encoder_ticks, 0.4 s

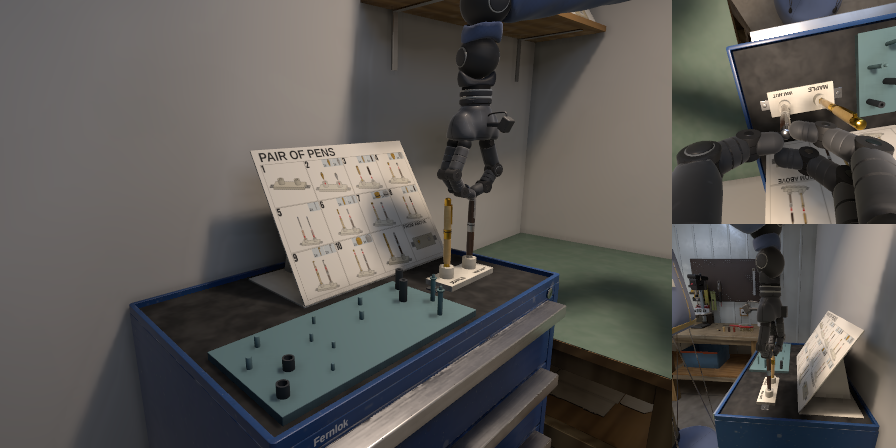R joints 122 62 -124 119 -78 9 77, 634 -427 162, 0 0 -100, 39 92 0, 0, tips 0 -12 159, 15 15 161, -15 0 156. Torso joints 820. Base. Camera 304 400 312, 62 -75 -23, -77 -63 -2
3435,2755,636,3404,1156,2155,2921,0,0,-12,159,15,15,161,-15,0,156,820,0,0,2048

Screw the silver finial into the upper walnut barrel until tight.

3433,2750,637,3403,1155,2154,2920,0,0,-7,157,15,3,156,-15,3,158,820,0,0,2048
